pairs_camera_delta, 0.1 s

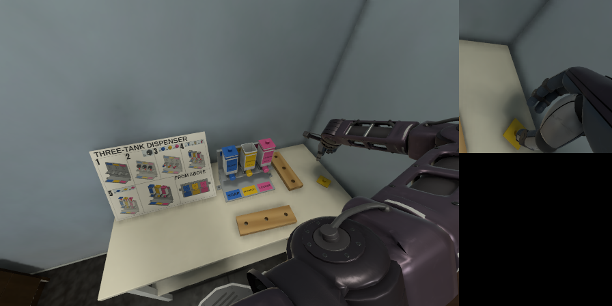R 375 10 680, 2 75 66, 59 -54 60, 29, tips 13 18 104, 20 60 106, 5 60 105, -8 34 56, -18 33 50. Base. Head -36 45. Camera 679, 0 -70 -71

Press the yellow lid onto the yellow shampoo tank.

position x=+41 y=+29 z=+27 rotation rx=+1.6 ry=+6.7 rz=+6.1 grip=-1 thumb thumb_x=+0 thumb_y=+0 thumb_z=+1 index index_x=+0 index_y=+0 index_z=+0 middle middle_x=+0 middle_y=+0 middle_z=+0 ring ring_x=+0 ring_y=+0 ring_z=-1 little little_x=+0 little_y=+0 little_z=-1
